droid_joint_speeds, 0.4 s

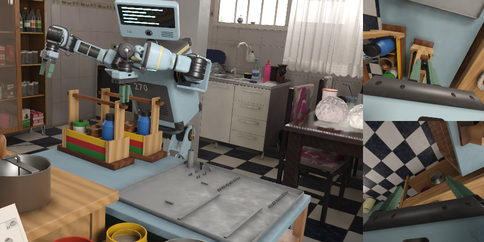R joints 150 64 -109 107 -84 92 -119, 492 -375 1110, 23 -8 -97, 34 94 1, 110. L joints 126 37 -88 83 99 -101 -45, 560 226 1080, -1 0 -100, 100 -4 -1, 15. Torso joints 430. Base. Camera 1800 1312 1397, -82 -52 -23, -55 83 7

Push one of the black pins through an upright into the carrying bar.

[0.00, 0.00, 0.00, 0.00, 0.00, 0.00, 0.00, 0.00, -0.05, 0.01, -0.01, 0.02, -0.03, 0.04, 0.01, 1.00, 0.000, 0.000, 0.000, 0.000]
